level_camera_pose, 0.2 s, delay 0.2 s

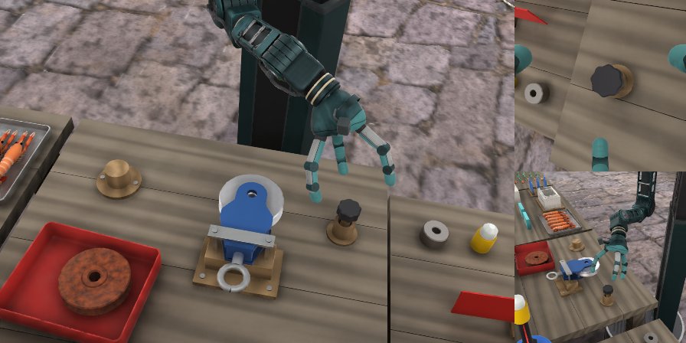R 208 685 627, 29 82 -49, -81 48 33, 130, tips 0 -73 152, 64 37 153, -64 37 153. Base. Camera 823, 5 73 68, 100 -6 0
R552671407529582451419548533130t500500500i500500500m500500500 B500500500

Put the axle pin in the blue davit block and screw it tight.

R553673406522591464415536539114t500510500i492495500m509495500
